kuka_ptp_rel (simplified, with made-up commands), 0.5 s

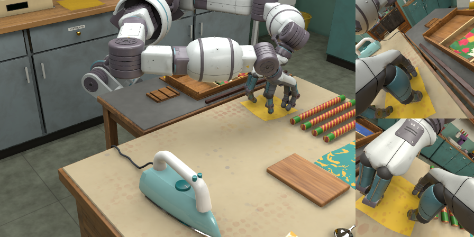R joints -33 102 70 101 112 -56 -30, 712 -432 28, -1 1 -100, 68 73 0, 47, tips 21 24 153, 30 91 155, 6 92 154. L joints 126 -6 -86 68 122 -75 -62, 632 -357 27, -1 -1 -100, 68 73 -1, 47, tips 21 -24 154, 30 -92 155, 6 -91 155. Torso joints 273. Base. Camera 762 -1879 808, -25 82 -51, 96 29 0

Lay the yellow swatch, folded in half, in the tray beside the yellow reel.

R: PTP_REL {A1 -1.66, A2 -0.20, A3 1.62, A4 0.03, A5 -0.36, A6 -0.08, A7 -0.02}
R: GRIP(47.8)
L: PTP_REL {A1 -0.13, A2 -0.11, A3 -0.06, A4 -0.01, A5 -0.13, A6 0.11, A7 0.03}
L: GRIP(47.2)
